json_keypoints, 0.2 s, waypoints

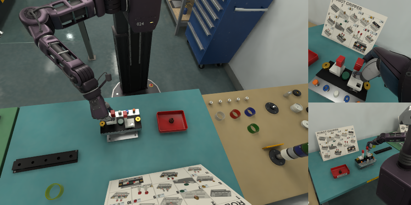R 532 -291 161, 9 38 -92, 98 -19 1, 7, tips 13 24 104, 13 49 105, 5 38 53, -8 35 48, -18 34 44. Base. Camera 831 -291 749, -45 28 -85, 37 92 10
{"arm": {"points": [521.5, -337.3, 270.9, 519.0, -288.8, 160.3, 545.3, -294.0, 160.7], "thumb": [13.1, 23.9, 104.2], "index": [13.2, 49.0, 105.4], "middle": [5.3, 37.6, 53.3], "ring": [-8.4, 34.5, 48.0], "little": [-18.2, 34.1, 43.6]}, "base": [0.0, 0.0, 0.000]}

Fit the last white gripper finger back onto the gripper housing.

{"arm": {"points": [521.0, -337.6, 266.8, 521.8, -289.7, 156.3, 541.4, -293.6, 156.6], "thumb": [15.1, 39.8, 99.3], "index": [15.9, 34.8, 100.1], "middle": [5.3, 37.6, 53.1], "ring": [-8.5, 34.7, 48.1], "little": [-17.9, 34.1, 43.6]}, "base": [0.0, 0.1, 0.001]}
